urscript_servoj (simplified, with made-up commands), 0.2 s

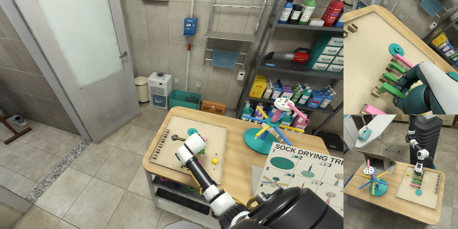R joints 3 15 89 -14 -69 54, 437 -402 70, 0 0 -100, 65 -76 0, 6, tips 15 36 124, 23 57 126, 6 57 125, -10 41 57, -21 41 52. Torso joints 440. Base. Head -30 42. Camera 64 -46 790, 64 -37 -67, -50 -87 0
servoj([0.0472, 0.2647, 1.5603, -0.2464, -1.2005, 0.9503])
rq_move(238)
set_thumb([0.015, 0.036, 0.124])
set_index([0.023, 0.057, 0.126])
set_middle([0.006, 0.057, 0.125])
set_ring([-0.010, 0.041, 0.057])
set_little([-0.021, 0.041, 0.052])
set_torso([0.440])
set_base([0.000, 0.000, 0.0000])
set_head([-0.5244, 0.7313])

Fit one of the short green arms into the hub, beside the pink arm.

servoj([0.0631, 0.3184, 1.7206, -0.1798, -1.3728, 0.9089])
rq_move(255)
set_thumb([0.018, 0.060, 0.114])
set_index([0.021, 0.043, 0.121])
set_middle([0.006, 0.046, 0.120])
set_ring([-0.011, 0.042, 0.056])
set_base([0.000, 0.000, 0.0001])
